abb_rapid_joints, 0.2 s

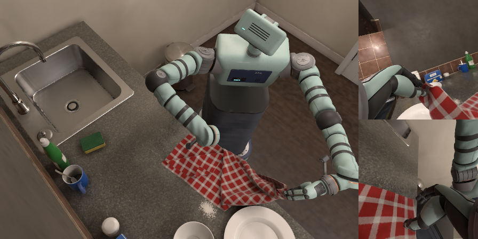R joints 119 68 -102 102 -94 132 -15, 426 -236 39, -4 7 -100, -95 -30 2, 51, tips 13 7 105, 18 71 105, 4 71 105. L joints 99 34 -26 34 134 -78 -6, 723 62 215, -4 -73 -68, -64 54 -55, 0, tips 12 -32 106, 18 -44 106, 4 -43 108. Torso joints 156. Camera 1025 -306 1159, -51 -1 -86, -5 100 2
T_ROB_R: MoveAbsJ [118.9,68.4,-101.6,101.9,-94.2,132.1,-15.3], vmax, fine, tool0;
T_ROB_R: g_MoveTo 51.3;
T_ROB_R: Set_thumb [12.9,7.4,104.9];
T_ROB_R: Set_index [17.7,71.3,105.1];
T_ROB_R: Set_middle [3.5,71.2,105.3];
T_ROB_L: MoveAbsJ [98.8,33.6,-26.1,34.1,134.4,-78.0,-5.5], vmax, fine, tool0;
T_ROB_L: g_MoveTo 0.0;
T_ROB_L: Set_thumb [12.3,-31.8,106.1];
T_ROB_L: Set_index [18.0,-44.2,106.0];
T_ROB_L: Set_middle [3.9,-42.6,107.7];
Set_torso [156.2];

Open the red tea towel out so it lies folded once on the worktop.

T_ROB_R: MoveAbsJ [115.9,68.7,-100.4,103.0,-93.8,128.0,-12.0], vmax, fine, tool0;
T_ROB_R: Set_thumb [13.2,7.1,104.4];
T_ROB_R: Set_index [17.4,71.1,104.7];
T_ROB_R: Set_middle [3.2,70.8,105.2];
T_ROB_L: MoveAbsJ [98.8,33.6,-26.1,34.2,134.4,-78.0,-5.5], vmax, fine, tool0;
T_ROB_L: g_MoveTo 0.2;
T_ROB_L: Set_thumb [14.0,-52.6,98.8];
T_ROB_L: Set_index [16.8,-33.8,101.7];
T_ROB_L: Set_middle [3.9,-32.8,102.9];
